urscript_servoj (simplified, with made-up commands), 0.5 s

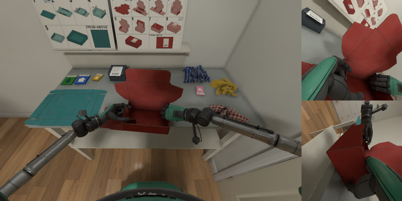R joints 41 55 -72 106 61 -17 -52, 469 -97 824, 60 8 -80, 4 99 13, 7, tips 13 39 123, 21 62 124, 4 60 124, -12 61 121, -27 62 109. L joints 4 41 -25 90 136 -34 -22, 451 119 872, -3 -98 -19, -100 3 -1, 39, tips 20 -10 125, 15 -85 125, 6 -43 74, -10 -40 66, -21 -40 59. Torso joints 309. Base. Head 0 45. Camera 103 0 1363, 66 0 -75, 0 -100 0
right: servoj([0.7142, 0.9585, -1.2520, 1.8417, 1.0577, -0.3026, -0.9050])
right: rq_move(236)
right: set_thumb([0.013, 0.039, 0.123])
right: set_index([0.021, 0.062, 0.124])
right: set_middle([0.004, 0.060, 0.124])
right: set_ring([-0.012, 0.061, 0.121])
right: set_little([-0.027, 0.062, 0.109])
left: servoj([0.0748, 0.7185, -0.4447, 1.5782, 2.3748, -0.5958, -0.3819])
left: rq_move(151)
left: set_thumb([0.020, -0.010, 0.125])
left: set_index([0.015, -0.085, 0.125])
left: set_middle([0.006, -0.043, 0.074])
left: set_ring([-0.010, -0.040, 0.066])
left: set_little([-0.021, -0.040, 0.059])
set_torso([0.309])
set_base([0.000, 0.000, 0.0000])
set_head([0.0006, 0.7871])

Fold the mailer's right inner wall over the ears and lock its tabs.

right: servoj([0.6970, 0.9455, -1.2755, 1.7997, 1.0430, -0.2492, -0.9483])
right: rq_move(255)
right: set_thumb([0.017, 0.048, 0.120])
right: set_index([0.021, 0.061, 0.124])
right: set_middle([0.004, 0.057, 0.124])
right: set_ring([-0.012, 0.060, 0.121])
left: servoj([0.0821, 0.7362, -0.4451, 1.5969, 2.3643, -0.5868, -0.3605])
left: rq_move(139)
left: set_thumb([0.004, -0.006, 0.123])
left: set_index([0.014, -0.085, 0.126])
left: set_middle([0.006, -0.043, 0.073])
left: set_ring([-0.010, -0.040, 0.067])
set_torso([0.308])
set_base([0.000, 0.000, -0.0005])
